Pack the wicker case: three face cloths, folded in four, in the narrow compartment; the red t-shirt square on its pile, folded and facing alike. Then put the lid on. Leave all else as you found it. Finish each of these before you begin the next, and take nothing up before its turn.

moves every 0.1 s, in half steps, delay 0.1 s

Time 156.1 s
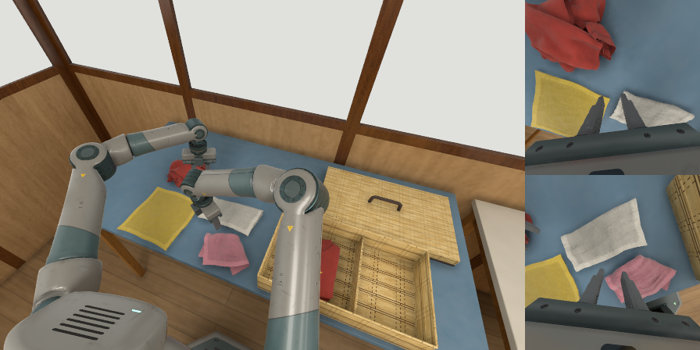C546 R453699380506599513565506425041e519604334 L436700426495599486599506509039e371627385

R466522551501462494500 L532524476496538495500e525516509
R466524551501462494500 L530524474496536495500e525516509
R465524550502464496500 L532524473496536495500
R468524547502466496500 L529522472496534495500
R471522545502470496500 L526522475496530495500
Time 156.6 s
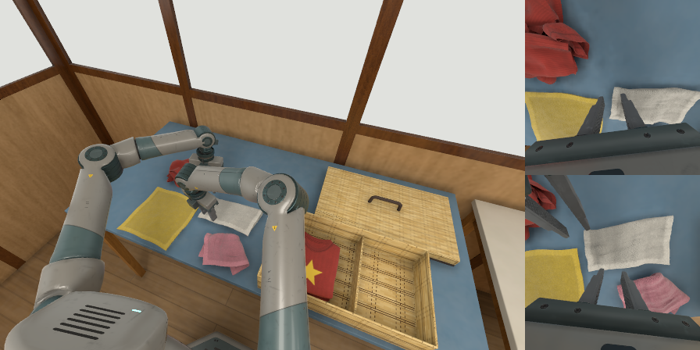C546 R446705391506599514584503445041e510613339 L443705421494599485598503481039e375630386

R474522538501474494500 L523518477498526497500
R479518531502478496500 L521516481498522497500
R484514522502482496500 L516510485499516498500
R491508515502488499500 L511506489499512498500
R495504506
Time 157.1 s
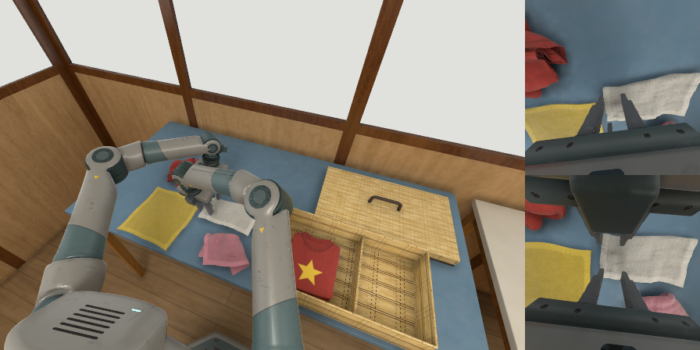C546 R441709399507599515592500461041e503620341 L447709417493598484593500464039e378632387

hold
hold
hold
R502504499 L500504497
R502510499 L500510497
R502520499 L500520497
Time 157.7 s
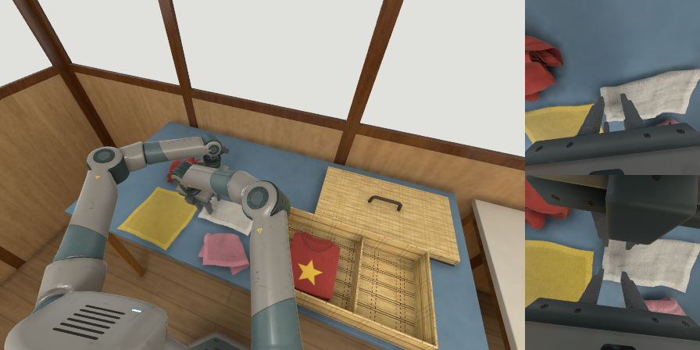C546 R440710400506599516593500462041e503621341 L447710417494598484593500463039e378633387

R502526499 L502526499
R503532500 L502530499
R503532500 L502532499
R502528499 L502528499
R502520499 L500520497
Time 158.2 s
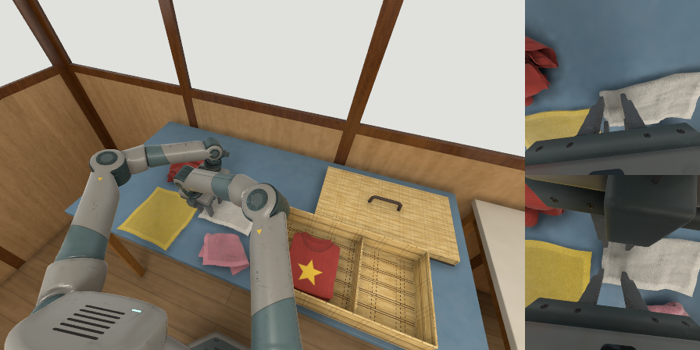C546 R441716400506599516593500462041e502625342 L447716417493598483593500463039e378637387

L500510497e506502501
hold
hold
hold
hold
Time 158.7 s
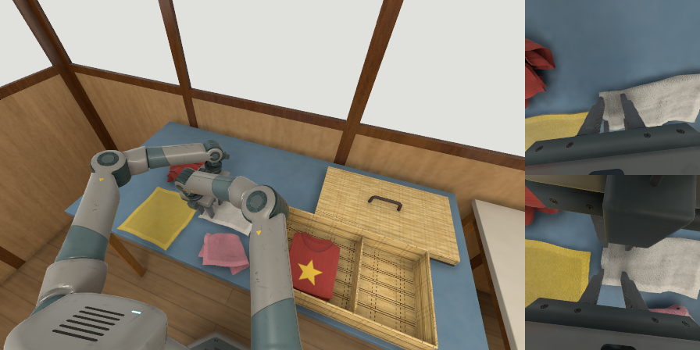C546 R441718400507599516593500462041e502626342 L447718417494598484593500463039e378636387

R500502497500500500494 L500504497500500500496
hold
hold
hold
R500502497500500500497 L500504497501500502496
hold
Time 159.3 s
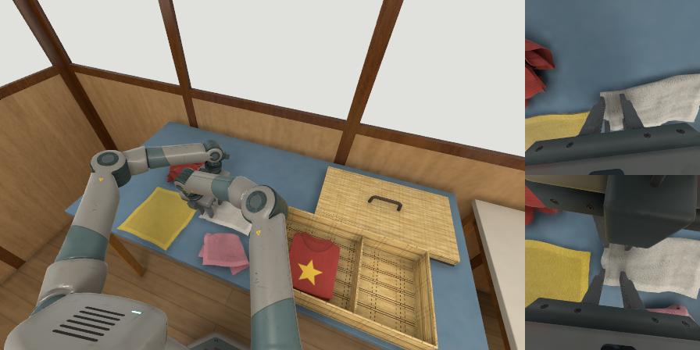C546 R441718400507599516593500462032e502626342 L448718417494599484593499463032e378637387

hold
L499504498498500501500
R500502497501500502495 L499504498498500501496
hold
hold
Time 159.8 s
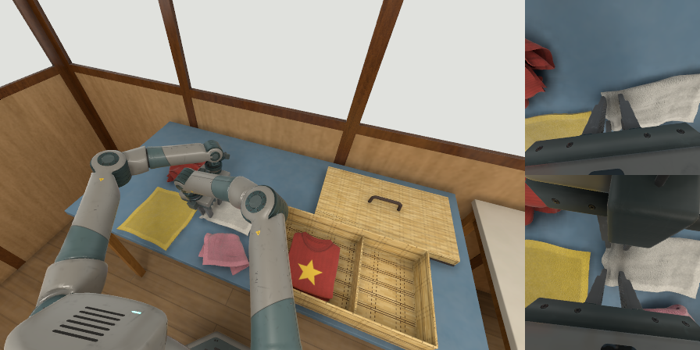C546 R441718400507598516593500462028e502626342 L448718417494598484593499463028e378637387

hold
R500502497500500500497 L498504497500500500495
hold
R500502497500500500495 L498504497501500502496
hold
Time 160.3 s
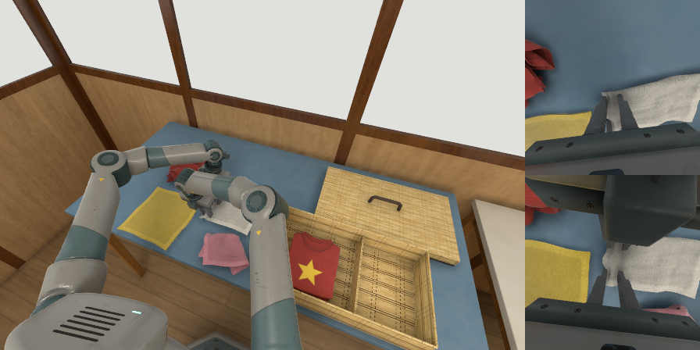C546 R441718400507598516593500462020e502626342 L448718417494598484593499463021e378637387

R500502497498498501496 L499504498501500502495
hold
hold
hold
hold
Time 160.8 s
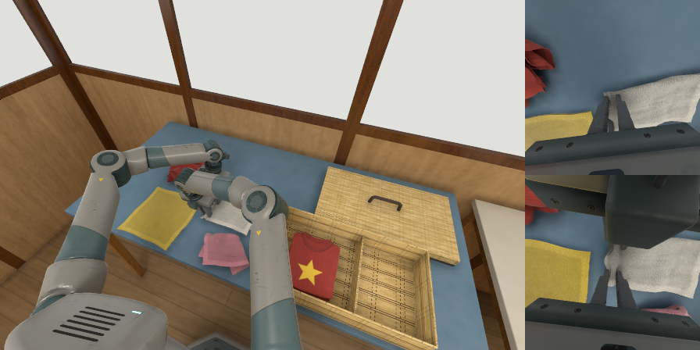C546 R441718400507599516593500463017e502626342 L448718417494599484593500462017e378636387

R499502498500500500492 L499504498498500501492
R499502498500500500492 L499504498498500501492
R500502497500500500494 L499504498498500501494
R500502497501500502494 L499504498501500502494
R500502497501500502495 L498504497501500502495
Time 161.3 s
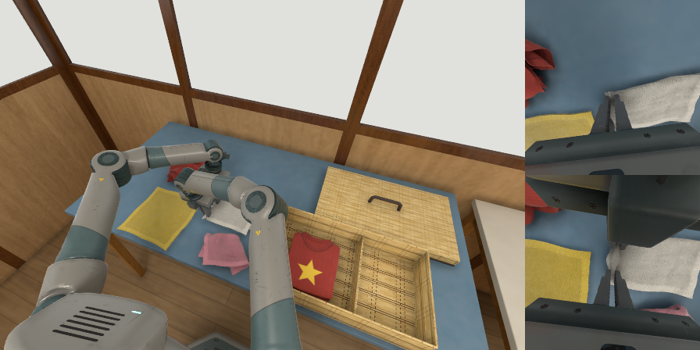C546 R441718400507599516593500463010e502626342 L448718417494598483593499462010e378637387

R500502497500500500495 L498504497501500502495
R500502497500500500495 L499504498500500500495
Re493500500
hold
hold
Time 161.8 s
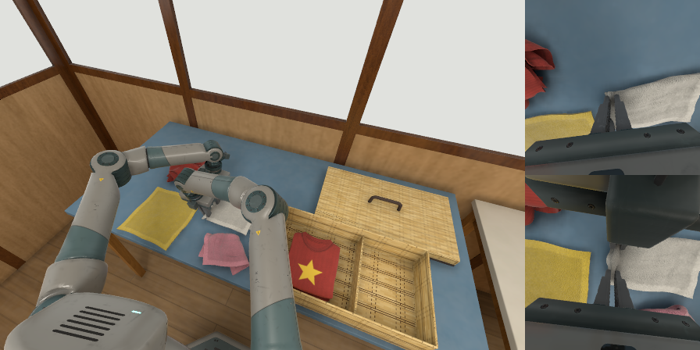C546 R441718400507598516593500462009e502625342 L448718417494599484593499462010e378636387

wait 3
R505496496 L502498496
R508488494 L505490494
R514472492 L512474493
R520456490 L520458490
R527440486 L527442486
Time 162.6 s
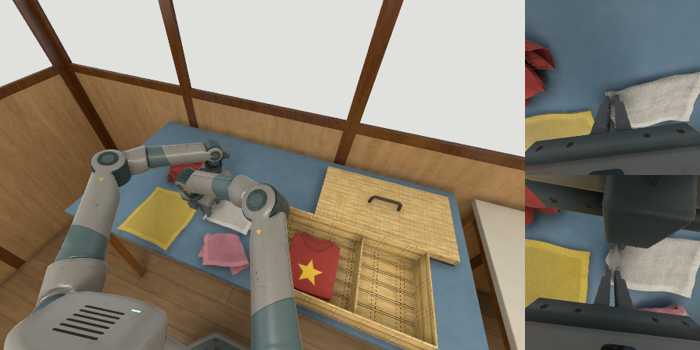C546 R442716400507598516593500463009e504622341 L449716417494598484593499462009e379635387

R532432483 L532432483
R537424482 L537424482e532462498
R539420482 L539420482
R541418481 L541418481
R543418480 L543418480
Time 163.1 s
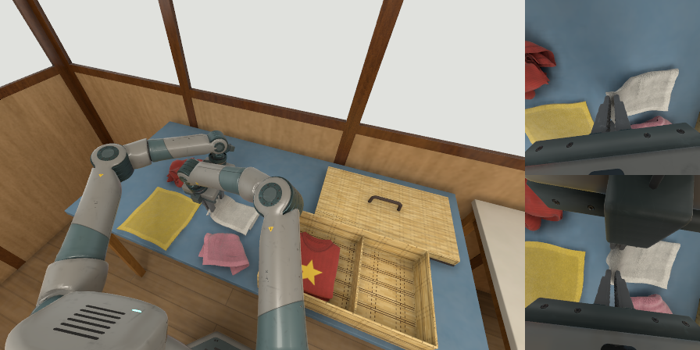C546 R449701397506598516593500462009e513612338 L456701414494599484593500462009e384627387

R543424480 L543424480
R543430480 L541430481e542466495
R543436480 L543436480e544466494
R546438477 L543438477
R546440472 L548440471
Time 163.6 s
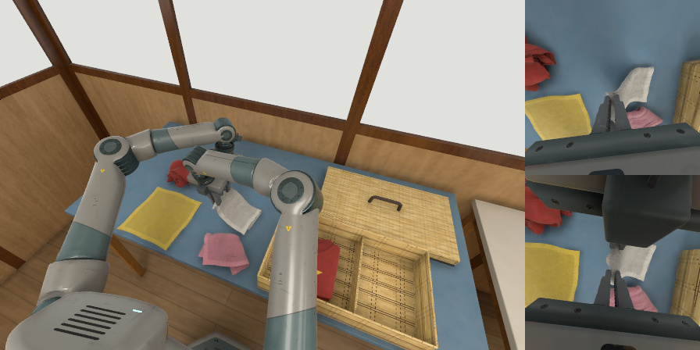C546 R458686393506598516593500463009e522603333 L464686410494598484593500462009e392619385

R551438468e548460471 L551438468
R555438463e550458467 L555438463
R556436462 L556438462
R557440459 L557438459
R555442457 L557440459
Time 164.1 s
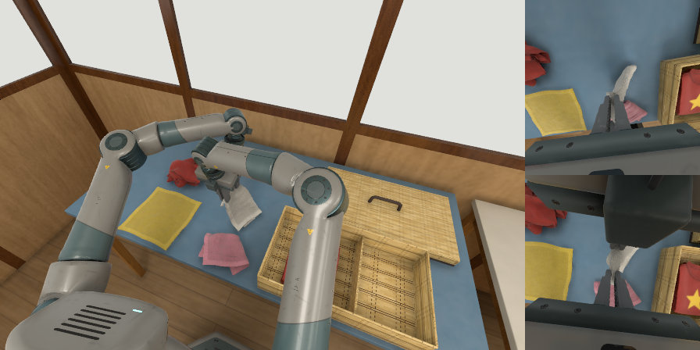C546 R469673387506598516593500463009e534593325 L475673403494598484593500462009e402612383

R552446460 L552446460e553470484
R549450462 L548450461e551470484
R544456466 L542456465
R537462469 L535462470
R526472478 L527472479
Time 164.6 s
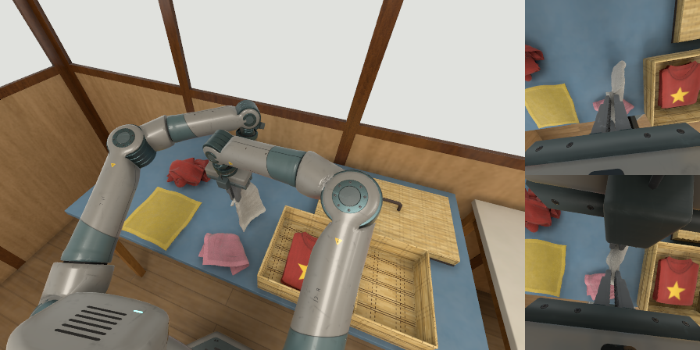C546 R479663380506598516593500463009e542588319 L485663396494598484593500462009e409607380

R518480484 L519482485
L510490490
hold
hold
R500498497
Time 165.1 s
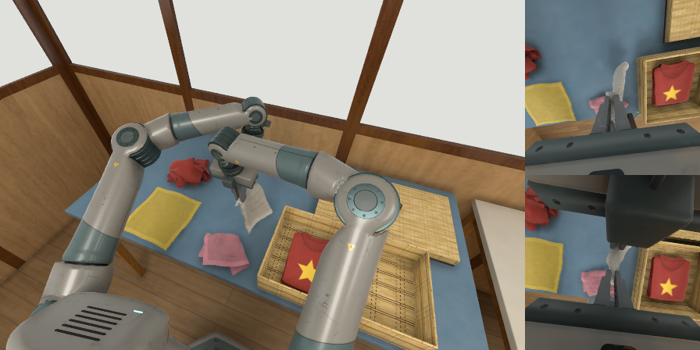C546 R482659377506599516593500463009e546586316 L489660393494598484593500462009e413605379

hold
hold
hold
hold
hold
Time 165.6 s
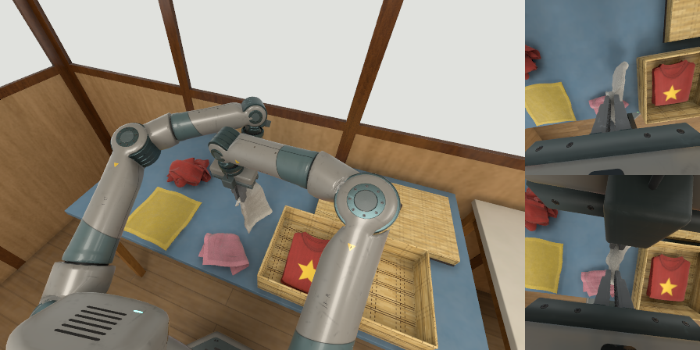C546 R482659377506599516593500462009e546586315 L489660393494598484593500462009e413605379

hold
R500492497e497496502 L500492497e507494500
R500480497e497482502 L500480497e507482500
R500462497e497466502 L500462497e507466500
R500446497e500456503 L500444497e507456500
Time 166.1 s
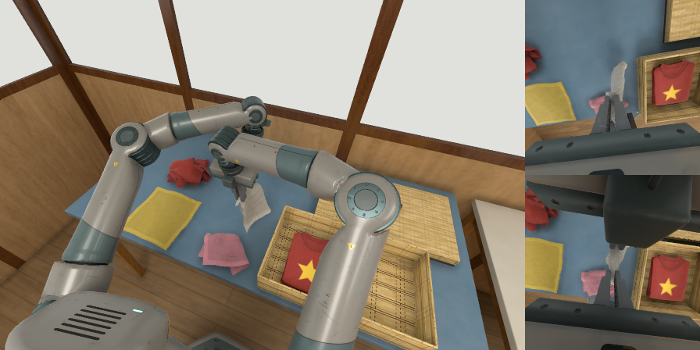C546 R483658377506599516593500462009e546583315 L489658393494598484593500462009e413602379

R500436497e498450501 L500434497e507448500
R499436498e500450503 L499434498e509448498
R499440498e498452504 L499442498e507450500
R499446498e498454504 L499448498e506454501
R500452497e499456506 L500452497e507456502
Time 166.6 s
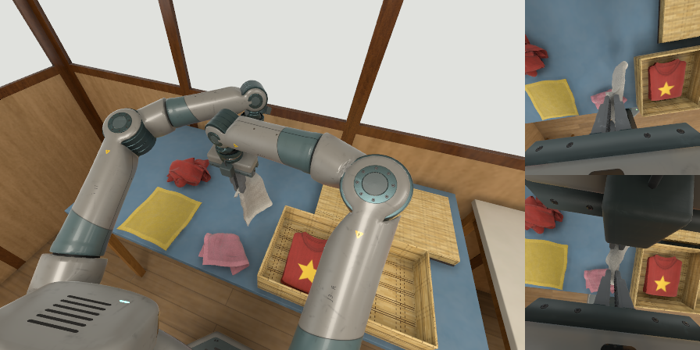C546 R482645377506599516593500462009e546572315 L489645393494598484593500462009e413591378

R500452497e501454504 L500450497e507454502
R500448497e501452504 L500448497e507452502
R500444497e500450503 L500444497e506450501
R500448497e501452504 L499448496e506452501
R500460497e500458507 L499460496e505458504
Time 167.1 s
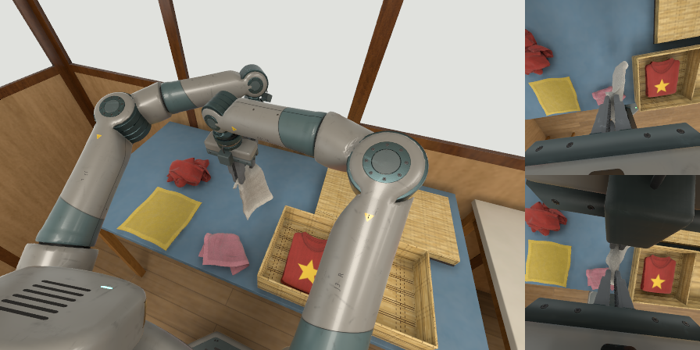C546 R482634377506599516593500462009e546561315 L489635393494598484593500462009e413580378

L499478498
hold
hold
L500496497
hold
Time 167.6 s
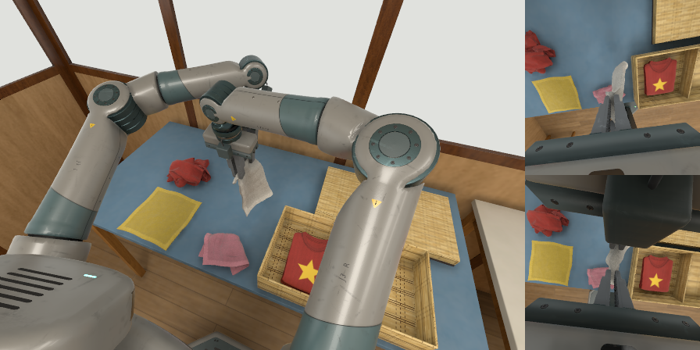C546 R483631377506599516593500462009e546557315 L489631394494598484593500462009e413576379

hold
R499496496
hold
hold
hold
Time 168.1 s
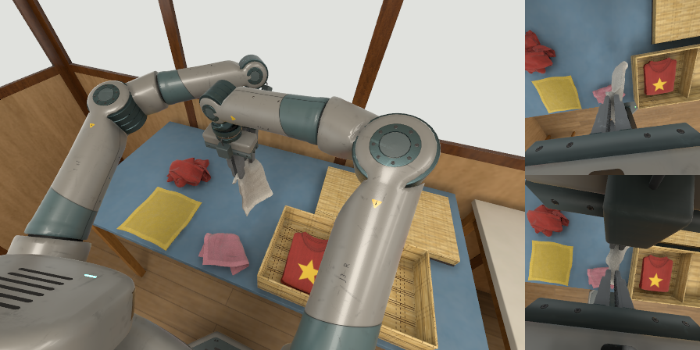C546 R482631377506599516593500462009e546557315 L489631393494598484593500462009e413576379

hold
B499495500
B499487500
B498477501
B497468501
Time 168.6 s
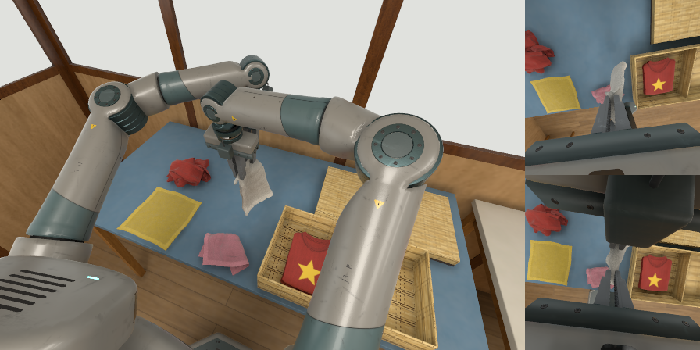C546 R486631375507599516593499463009e550557313 L492631392494598483593499462009e417576377

B495459500
B494452500
B494446500
B493440501
B493435501
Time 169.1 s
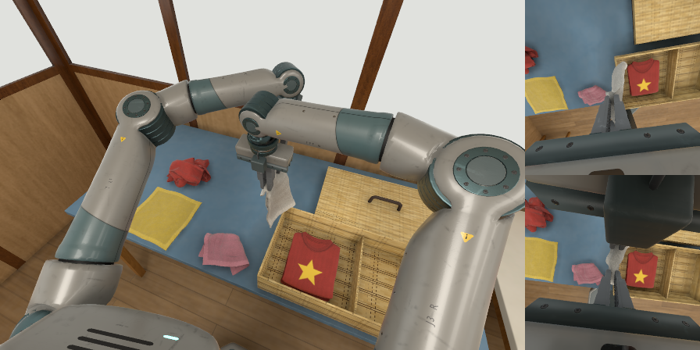C546 R509631362507599516593500463009e573557301 L516631379494598484593499462009e440576364

B492431501
B492429500
B492428500
B492429500
B492431501
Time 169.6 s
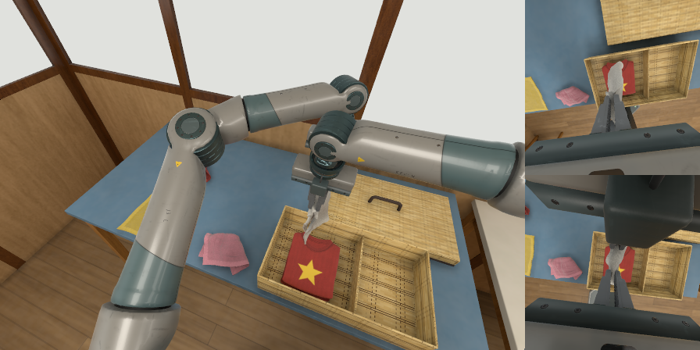C546 R542631344506599516593500463009e606557283 L549631361494598484593500463009e472576346

B492434501
B493438501
B494443500
B495449500
B495457500
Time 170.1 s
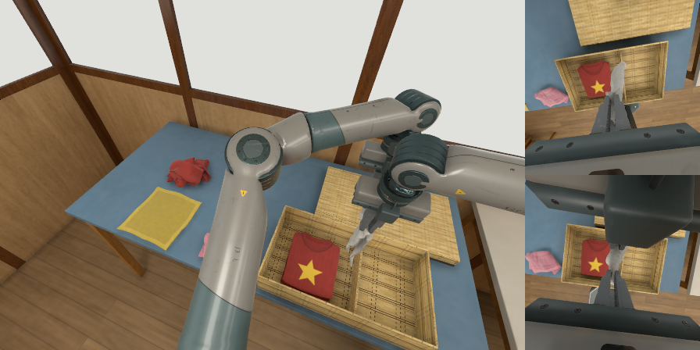C546 R570631329506599516593500463009e634557268 L577631346494598484593500463009e500576331

B496465500
B497474500
B498483500
hold
hold
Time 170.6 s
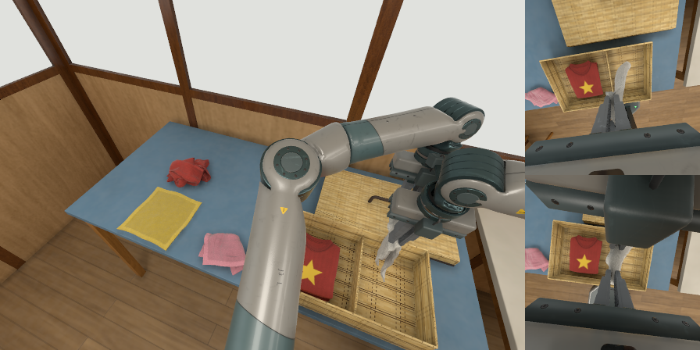C546 R581631323506599516593500463009e644557262 L588631340494598484593500463009e511576325

hold
hold
hold
hold
hold
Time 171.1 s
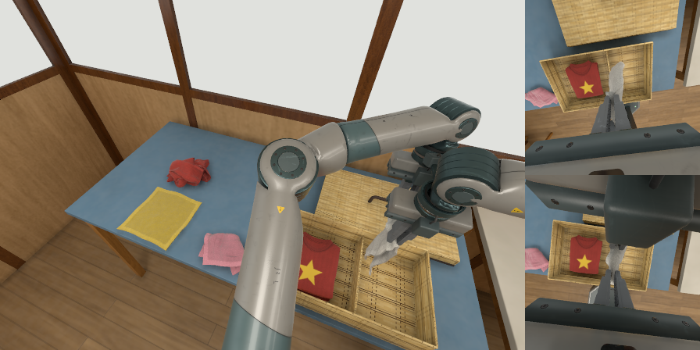C546 R580631324506599516593500463009e644557262 L587631340494598484593500463009e511576325

hold
hold
hold
hold
hold
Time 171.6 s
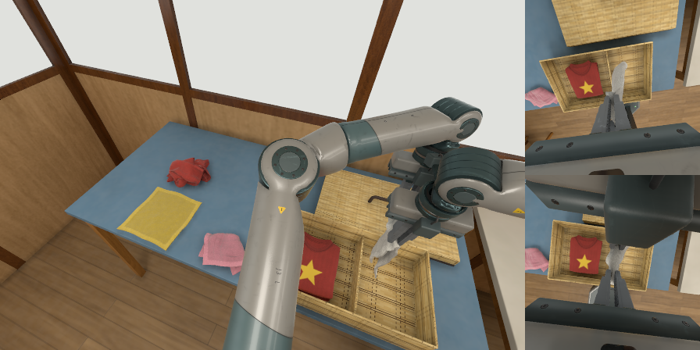C546 R580631324506599516593500463009e644557262 L587631340494598484593500463009e511576325

hold
R499506496500498500500 L499504496501498502500
R501514494500496503500 L498514494500496503500
R501528492502492506500 L497528492501494504500
R503540488502490509500 L495540491502490509500
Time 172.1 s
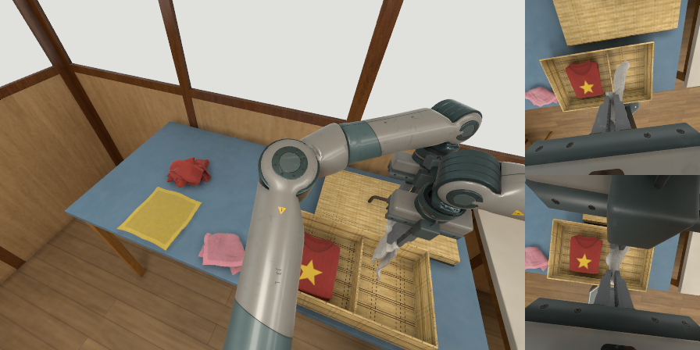C546 R580633323505599516594501465009e646559263 L587633340493598484593501464009e511577326

R503552485503486510500 L496552488503488510500
R504560482501484512500 L493562485503486513500e515522506
R504568482503482513500 L492568483503484513500e513524507
R501572482504480515500 L491572485504484515500e518524507
R501572482504480515500 L492572483504484515500e520528507
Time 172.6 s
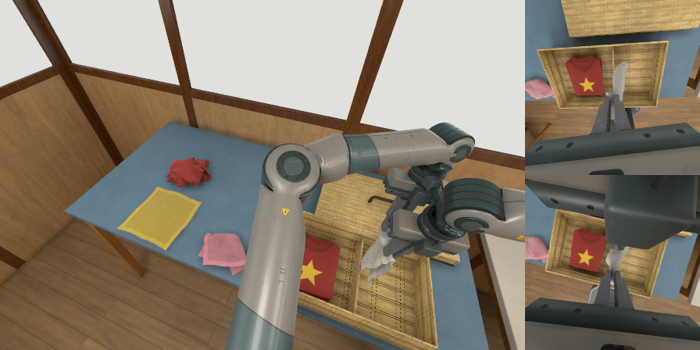C546 R581646320494598518597510476009e656568263 L585646337486598484596510474009e512581327

R501570482504482515500 L493570485505484514500e520528507
R502564483503484513500 L493562485504486512500e519528505
R503554485504486512500 L493552488505486509500e519524505
R500540487505488509500 L494542489503490508500
R500528490 L494528492502492506500
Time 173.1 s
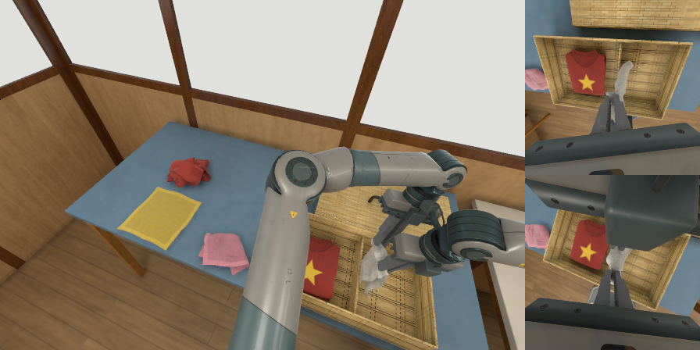C546 R582660317483597519597520488009e665578263 L584659335479597485597519485009e515586328

R500514493501496502500 L496514495
R499506496 L498504497501498502500
R499500498500498500500
hold
hold
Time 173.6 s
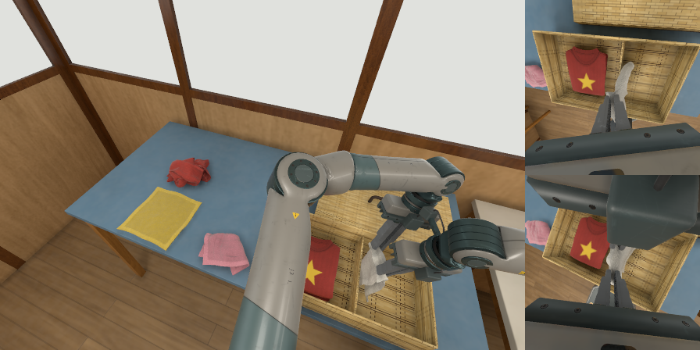C546 R582662317482596519597521490009e666580263 L584662335477596486597521486009e516587328

hold
hold
L499498498
R496498498 L497498500
hold
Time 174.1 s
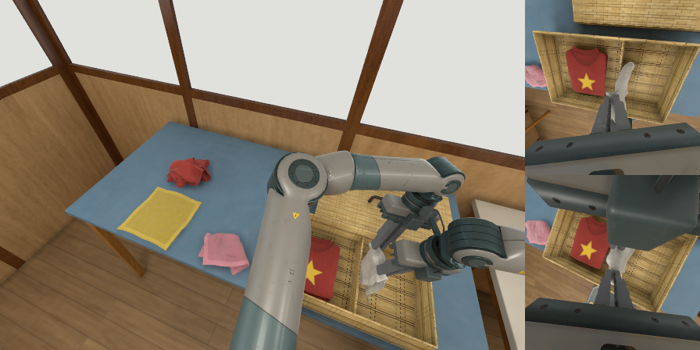C546 R582662317481596519597521490009e666580263 L584661335477596486597521486009e516587328

hold
hold
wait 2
R505504496 L504504495
R508510494500502500500 L508510494500502500500
R517520492e514508495 L518520491
